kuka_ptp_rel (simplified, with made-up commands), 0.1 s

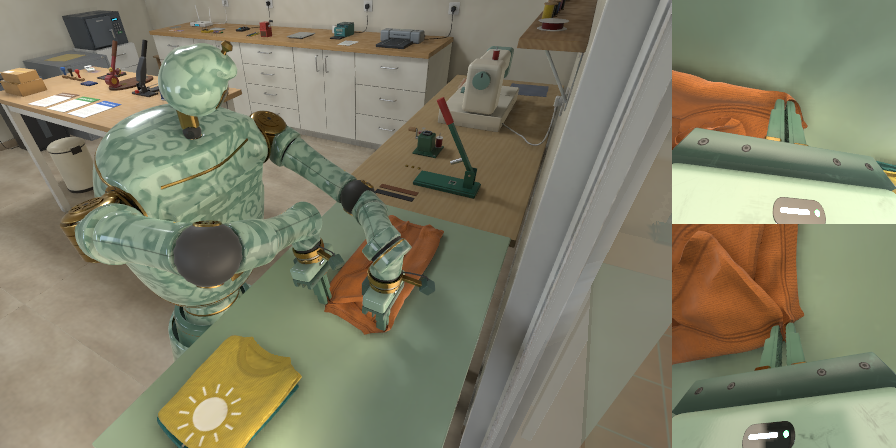R joints 119 6 -114 114 -121 79 87, 425 14 817, 22 1 -98, 1 -100 -1, 8. L joints 80 3 -60 71 105 -132 -75, 578 11 816, 0 -2 -100, 1 -100 2, 2. Torso joints 203. Base. Camera 791 -499 1492, -43 68 -59, 86 51 -4

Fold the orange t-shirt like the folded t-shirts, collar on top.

R: PTP_REL {A1 0.29, A2 0.33, A3 0.35, A4 0.19, A5 0.53, A6 0.23, A7 -0.21}
R: GRIP(8.0)
L: PTP_REL {A1 0.41, A2 -0.10, A3 -0.05, A4 -0.11, A5 0.51, A6 -0.28, A7 0.29}
L: GRIP(2.7)
